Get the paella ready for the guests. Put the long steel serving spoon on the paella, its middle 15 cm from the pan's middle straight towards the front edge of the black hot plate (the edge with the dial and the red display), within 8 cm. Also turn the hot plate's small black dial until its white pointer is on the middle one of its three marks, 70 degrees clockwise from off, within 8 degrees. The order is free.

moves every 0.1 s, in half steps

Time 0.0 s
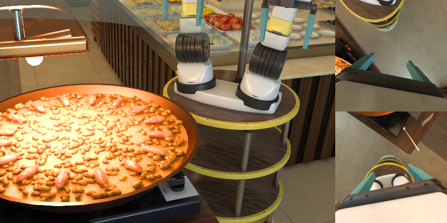C526 R515587597500600500410500543110e525532684 L585584536500600500590500457110e614531617

R500500502500500500494 L500498502500500500496
R498504504 L498500500
R492510504498496500476 L496504498502496502483
R484520506496492500500 L492510496506492504500
R474534508494490502461 L486514490508490506473
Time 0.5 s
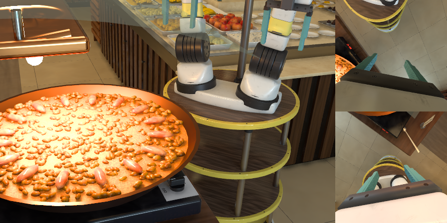C526 R513590598500600498408501539076e526533685 L583585534498600503592503461083e613531615

R464550507492486502500 L480522484510486508500
R454562507488482500472 L474528480514482510480
R446574505488482500500 L470532475518478510500
R440582503490482502489 L466536471520476512486
R440586499492484500500 L465538469520474514500
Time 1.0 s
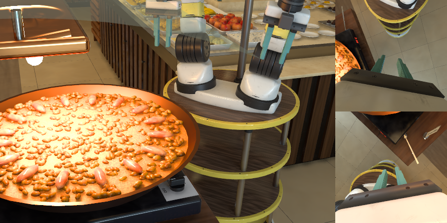C526 R498610598501599489403503524027e526534689 L575594527486598517597517481041e608534602

R440586493494486500500 L465538469520472514492
R440588487496490500500 L465536467518472514500
R442590483498492498500 L465536467518474514496
R442588481500492498500 L465536467520474516500
R440588479502492500500 L465536467520472516500
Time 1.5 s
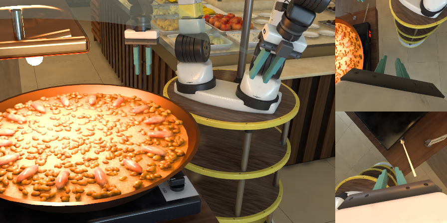C526 R482635594504599488401506514027e518531676 L565604517467590529594531510029e604539586

R440586475504490502500 L465536467520472514500
R440584473504488502500 L465536467518472514500
R442582473506488504500 L467536465518474514500
R444580475510486506500 L467534465520474514500
R452572475510484506500 L467532467518474514500
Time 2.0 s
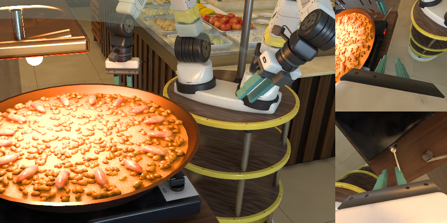C526 R466658586503600496400503502027e505534649 L555614507448578534584538540029e602547572

R462562479508486506500 L471530469516474514500
R472550488506490506500 L476524476514478512500
R482538492 L480520480512484508500
R492524496500498502500 L486514486508488506500
R498514500 L492508492504492504500
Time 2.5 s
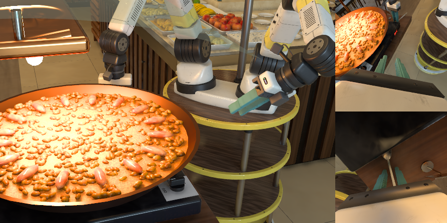C526 R460669583500600500400500496027e498539635 L550620501436570533572539557029e602553565

R500506502 L496502498502496502500
R500502502500500500500
L500500502
R502498502
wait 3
R502498504 L500498504
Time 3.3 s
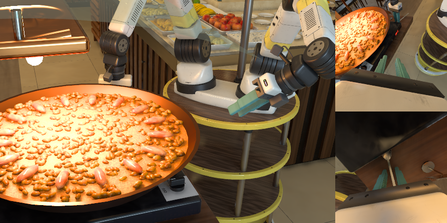C526 R461670583500600500400500496027e498540634 L549621501436569533572539558029e602554564

hold
hold
L502498504
R500500500
R502504500
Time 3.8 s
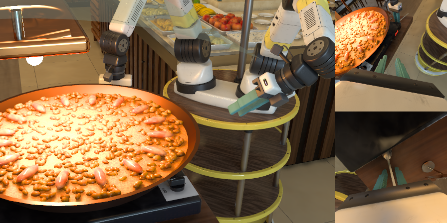C526 R461670583500600500400500496027e498540635 L549621501436569533572539558029e602553565

R502508500500502500500
R502510500 L500498502
R500510500
R500510502
R502510502
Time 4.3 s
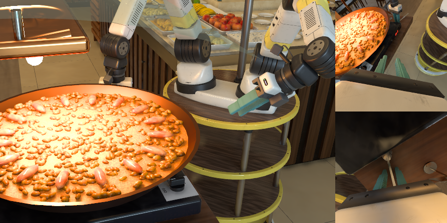C526 R461672583500600500400500497027e497540633 L549621501436569533572539558029e602553565

R502498502
hold
R500500502
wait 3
R500500502500500500473
R500502502
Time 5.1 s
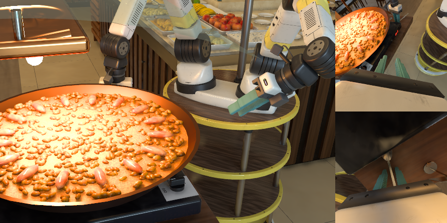C526 R461672583500600500400500496027e497540633 L549621501436569533572539558029e602553565

hold
hold
R502502502
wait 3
R502502506 L498502500502498500500
R504502512 L494504496504496502500
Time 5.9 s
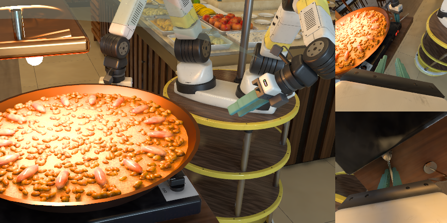C526 R461672583500600500400500496011e497540633 L549621501435569533571538559029e602554564

R506500524 L490508490506492504500
R507500534 L484514484508486506500
R509500548 L478520476512482508500
R513496560500500502500 L475524470516480510500
R519488570502500504500 L471526465518476512500
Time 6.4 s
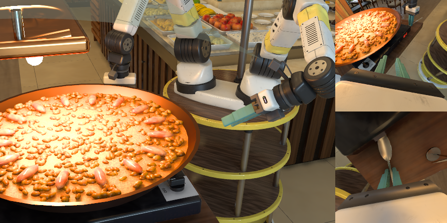C526 R464671595499600500400499496011e499538640 L543626494426560530558536573029e602559559

R523478572504500508500 L469528461520474512500
R527462572506500512500 L469532461520472514500
R531448571506500516500 L469532459518472514500
R535434561508500520500 L471530459518472514500
R535428549508500522500 L469528459520472514500
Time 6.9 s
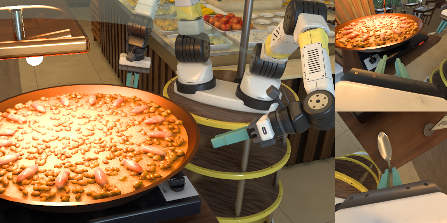C526 R472659613484599505401484496011e512532664 L535635482413545519533526591029e602568551

R532428527504500522500 L469530459520472514500
R528430502502500524500 L471530459520472514500
R526432472498498524500 L473528462518472514500
R525434448494496524500 L475528462518472512500
R521436430490494526500 L475526466518474512500
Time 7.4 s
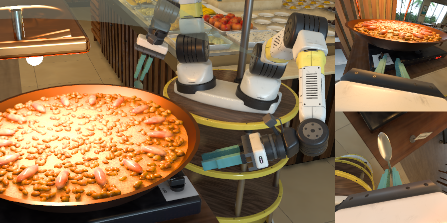C526 R479642609464593503407465495011e520532680 L527643472406532505509512599029e602577545

R517438416488494526500 L479522470516476512500
R518438410488494526500 L484518478512480508500
R518438408488494526500 L488512484508484506500
R518438410486492526500 L492508490506488506500
R518438410486492526500 L496506494504494504500
